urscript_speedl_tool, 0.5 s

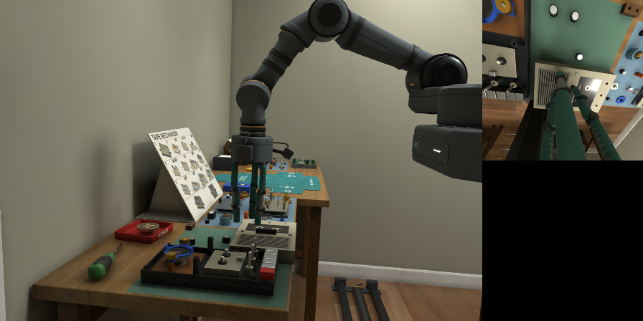R 27 264 953, -1 100 0, -69 -1 72, 45. Base. Camera 350, 0 13 99, 100 -3 0

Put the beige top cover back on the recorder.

speedl(in_tool([-0.084, -0.018, 0.001, 0.00, -0.01, -1.76]), a=5)
rq_move(165)
set_base([0.000, 0.000, 0.000])
